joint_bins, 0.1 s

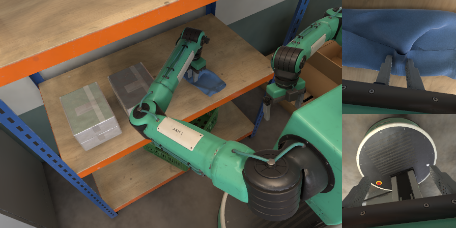R joints 75 28 -80 137 97 -98 122, 283 -69 688, -25 -1 -97, -20 -98 7, 110. L joints 70 20 -72 81 70 -97 -23, 653 70 618, 1 0 -100, -99 -17 -1, 25. Torso joints 350. Camera 5 480 1412, 54 -23 -81, -49 -87 -7

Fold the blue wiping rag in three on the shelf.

128 128 128 128 128 128 128 255 128 128 128 127 128 128 128 35 128
